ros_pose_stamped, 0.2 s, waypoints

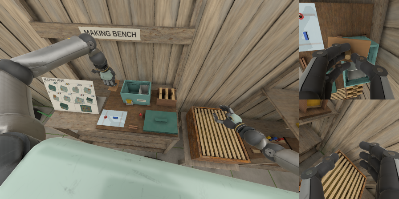R 551 -390 188, 83 30 -46, 55 -57 61, 43, tips 0 -31 145, 23 30 146, 0 30 146, -23 30 146. L 591 386 277, 20 3 -98, 98 1 20, 11, tips 0 12 145, 23 -6 145, 0 -16 147, -23 -2 146. Base. Head 12 54. Camera 126 14 803, 57 12 -81, 20 -98 0
right_pose: {position: {x: 0.5509, y: -0.3904, z: 0.1880}, orientation: {x: 0.725, y: 0.452, z: 0.508, w: 0.107}}
right_gripper: {position: 0.0432}
right_thumb: {thumb_x: 0.0000, thumb_y: -0.0314, thumb_z: 0.1452}
right_index: {index_x: 0.0230, index_y: 0.0296, index_z: 0.1463}
right_middle: {middle_x: 0.0000, middle_y: 0.0296, middle_z: 0.1463}
right_ring: {ring_x: -0.0230, ring_y: 0.0296, ring_z: 0.1463}
left_pose: {position: {x: 0.5912, y: 0.3861, z: 0.2773}, orientation: {x: 0.700, y: 0.707, z: 0.080, w: 0.063}}
left_gripper: {position: 0.0106}
left_thumb: {thumb_x: 0.0000, thumb_y: 0.0121, thumb_z: 0.1447}
left_index: {index_x: 0.0230, index_y: -0.0065, index_z: 0.1455}
left_middle: {middle_x: 0.0000, middle_y: -0.0162, middle_z: 0.1466}
left_ring: {ring_x: -0.0230, ring_y: -0.0021, ring_z: 0.1458}
base: {forward: 0.0000, left: 0.0000, turn_left: 0.000}
head: {pan: 0.202, tilt: 0.946}

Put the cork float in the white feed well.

right_pose: {position: {x: 0.5509, y: -0.3904, z: 0.1878}, orientation: {x: 0.726, y: 0.452, z: 0.508, w: 0.107}}
right_gripper: {position: 0.0439}
right_thumb: {thumb_x: 0.0000, thumb_y: -0.0321, thumb_z: 0.1451}
right_index: {index_x: 0.0230, index_y: 0.0299, index_z: 0.1462}
right_middle: {middle_x: 0.0000, middle_y: 0.0299, middle_z: 0.1462}
right_ring: {ring_x: -0.0230, ring_y: 0.0299, ring_z: 0.1462}
left_pose: {position: {x: 0.6068, y: 0.3534, z: 0.3113}, orientation: {x: 0.691, y: 0.716, z: 0.079, w: 0.066}}
left_gripper: {position: 0.0000}
left_thumb: {thumb_x: 0.0000, thumb_y: 0.0089, thumb_z: 0.1434}
left_index: {index_x: 0.0230, index_y: -0.0071, index_z: 0.1454}
left_middle: {middle_x: 0.0000, middle_y: -0.0131, middle_z: 0.1455}
left_ring: {ring_x: -0.0230, ring_y: -0.0023, ring_z: 0.1457}
